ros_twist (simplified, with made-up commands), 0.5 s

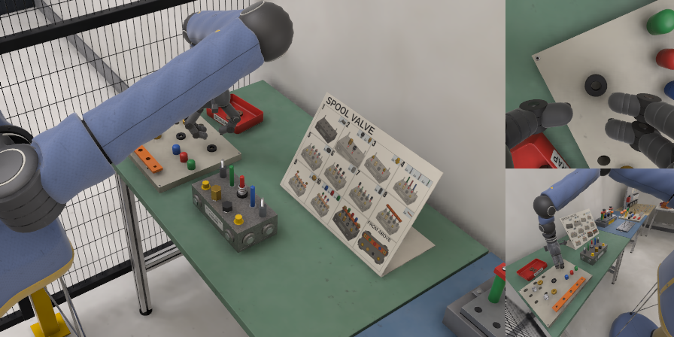R 743 61 46, 1 0 -100, -84 54 -1, 34, tips 0 -29 158, 15 28 160, -15 27 160. Base. Camera -191 -1191 1174, 51 59 -63, 75 -66 0

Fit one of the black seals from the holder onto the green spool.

twist: {linear: {x: -0.025, y: -0.017, z: 0.001}, angular: {x: 0.01, y: -0.01, z: 0.17}}
gripper: {position: 0.034}
thumb: {thumb_x: 0.000, thumb_y: 0.000, thumb_z: 0.000}
index: {index_x: 0.000, index_y: 0.000, index_z: 0.000}
middle: {middle_x: 0.000, middle_y: 0.000, middle_z: 0.000}
cmd_vel: {linear: {x: 0.000, y: 0.000}, angular: {z: 0.000}}
